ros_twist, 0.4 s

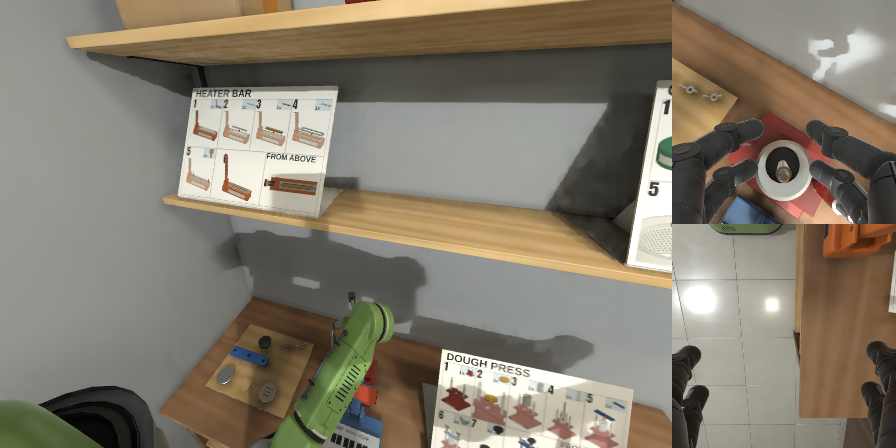R 219 -582 233, 0 0 -100, 100 3 0, 126, tips 18 -74 147, 18 74 147, -18 74 147, -18 -74 147. L 552 123 234, 46 27 -85, 52 -86 0, 32, tips 19 24 147, 18 -24 146, -18 -29 146, -18 30 147. Base. Camera 118 27 863, 83 28 -49, 32 -95 0

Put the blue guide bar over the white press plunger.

right_twist: {linear: {x: 0.000, y: 0.000, z: 0.000}, angular: {x: 0.00, y: 0.00, z: 0.00}}
right_gripper: {position: 0.126}
right_thumb: {thumb_x: 0.000, thumb_y: 0.000, thumb_z: 0.000}
right_index: {index_x: 0.000, index_y: 0.000, index_z: 0.000}
right_middle: {middle_x: 0.000, middle_y: 0.000, middle_z: 0.000}
right_ring: {ring_x: 0.000, ring_y: 0.000, ring_z: 0.000}
left_twist: {linear: {x: 0.004, y: 0.013, z: 0.044}, angular: {x: 0.00, y: 0.00, z: 0.00}}
left_gripper: {position: 0.063}
left_thumb: {thumb_x: 0.000, thumb_y: 0.038, thumb_z: 0.000}
left_index: {index_x: 0.000, index_y: -0.040, index_z: 0.000}
left_middle: {middle_x: 0.000, middle_y: -0.025, middle_z: 0.002}
left_ring: {ring_x: 0.000, ring_y: 0.025, ring_z: 0.001}
cmd_vel: {linear: {x: 0.000, y: 0.000}, angular: {z: 0.000}}
